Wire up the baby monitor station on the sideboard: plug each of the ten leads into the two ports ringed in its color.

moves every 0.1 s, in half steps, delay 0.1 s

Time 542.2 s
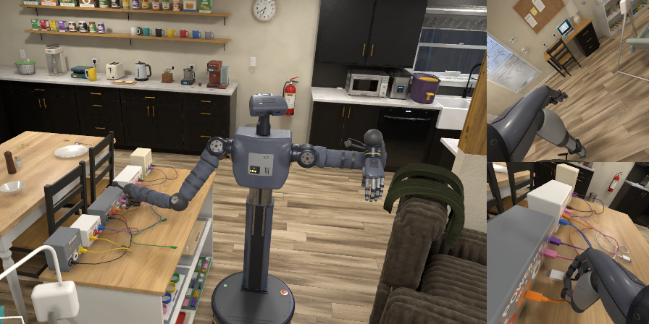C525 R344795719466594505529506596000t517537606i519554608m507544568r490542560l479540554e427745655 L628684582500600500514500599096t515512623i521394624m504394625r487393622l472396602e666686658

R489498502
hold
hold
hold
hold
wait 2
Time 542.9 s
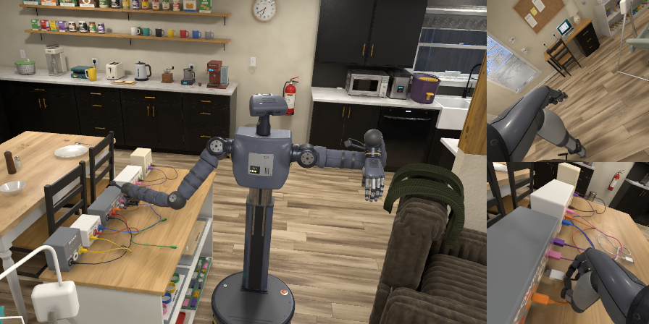C525 R342795719466594504529506595000t517537606i519554608m507544568r490542560l479540554e424744657 L628684582500600500514500599096t515512623i521394624m504394625r487393622l472396602e666686658

R496498501
R492498503
R491500504
R492500503
R494498502
R493498500
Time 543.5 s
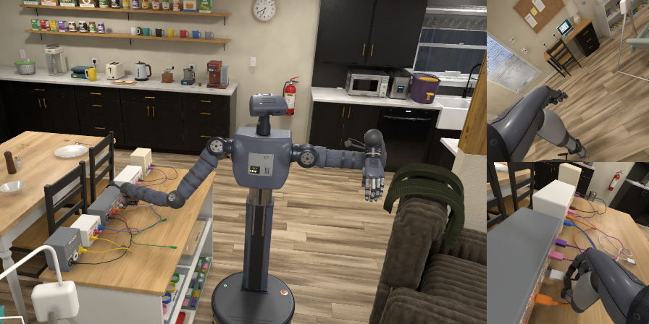C525 R340795720466594504529506595000t517537606i519554608m507544568r490542560l479540554e423744658 L628684582500600500514500599096t515512623i521394624m504394625r487393622l472396602e666686658

R491500501
R491500501
hold
Ri501496498
Rt502504498r500500499
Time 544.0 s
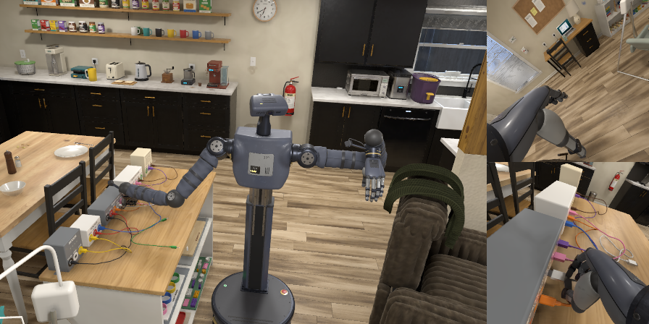C525 R339795720466594504529506595000t516537607i519554608m507544568r490542560l479540554e422743659 L629685582500600500514500599096t515512623i521394624m504394625r487393622l472396602e666686658

Rm500500499
R496500501t502506497i501494497m500500498r500500498l500501499
R493500500t502509495i501491495
R488500501t502510494m500500497r500501498l500501498
R484498501i502490494r500501498
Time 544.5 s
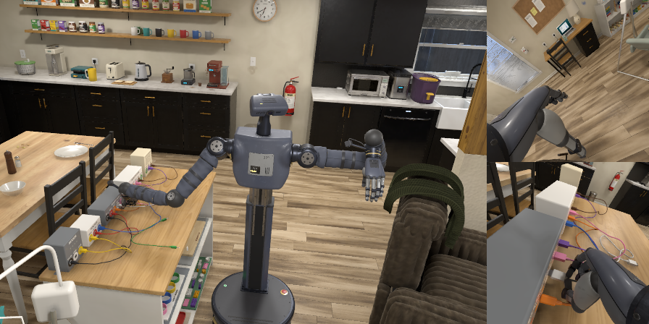C525 R338795720466594504529506595000t516537606i519553608m507544566r490542558l478541553e421743660 L629685582500600500514500599096t515512623i521394624m504394625r487393622l472396602e666686658

R482498502m500501498r500501498
R479498502l500500499
R475498502
R472496504
R473498503
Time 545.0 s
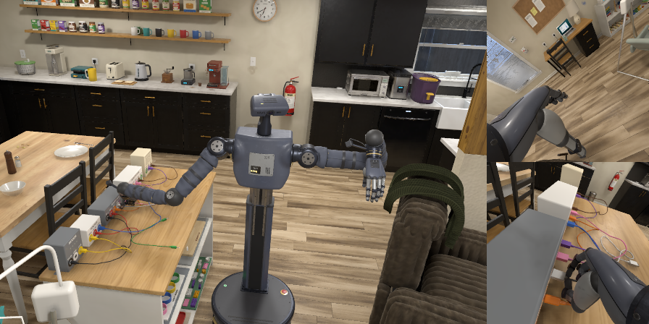C525 R337795720466594504530506595000t516538606i520554608m507545563r490543556l478541551e420742661 L629685582500600500514500599096t515512623i521394624m504394625r487393622l472396602e666686658

hold
R477498501
R488500503
R499502503
R506502501500500500500
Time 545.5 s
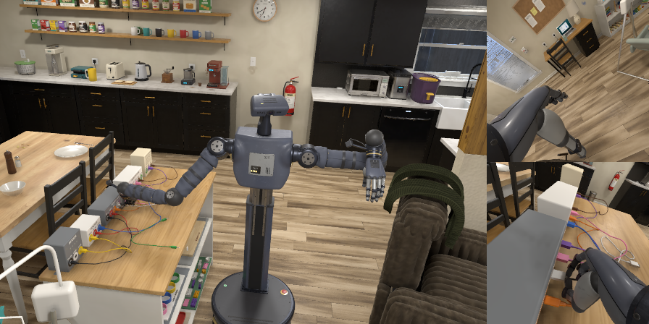C525 R337795720466594504530507595000t516538606i520554608m507545563r490543556l478541551e419742661 L629685582500600500514500599096t515512623i521394624m504394625r487393622l472396602e666686658

R507502500
R509502499t502507497i500492496m500500499
Rt502508496i500492495
R506500498t502509495i501491494
Rt502511494i502491494
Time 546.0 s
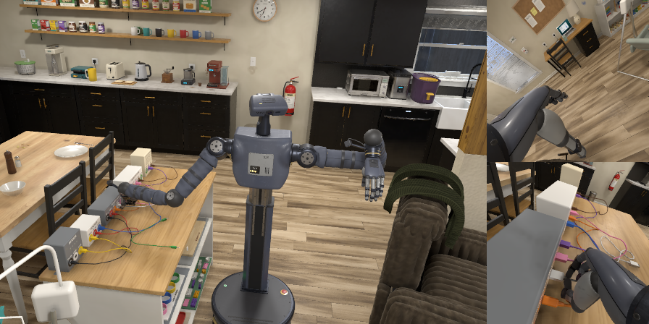C525 R338795720466594504530507595000t517537607i519552608m507545563r490543556l478541551e421743660 L628684582500600500514500599096t515512623i521394624m504394625r487393622l472396602e666686658

hold
R504498499
R507498500
hold
R504498499
R497498499
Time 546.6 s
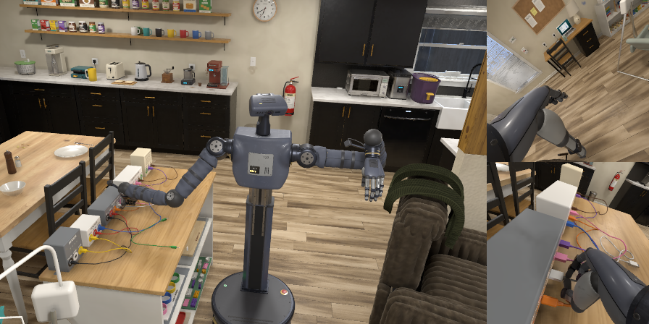C525 R338795720466594504530507595000t518537607i519552608m507545562r490543556l478541551e421743660 L628684582500600500514500599096t515512623i521394624m504394625r487393622l472396602e666686658

R491498501
R487496502t501510495i501492496
R481498500t502511494i502491495
R478498500
R477500501i502490494
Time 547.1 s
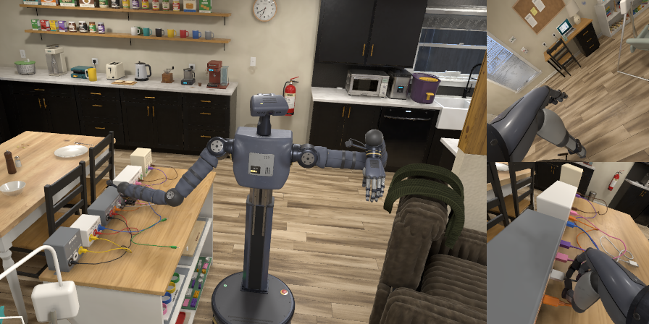C525 R337794720466594504530506595000t515537607i519553608m507545562r490543556l478541551e420742661 L629685582500600500514500599096t515512623i521394624m504394625r487393622l472396602e666686658

R475500502
R471498503
R469498504
R473500503
R486500504
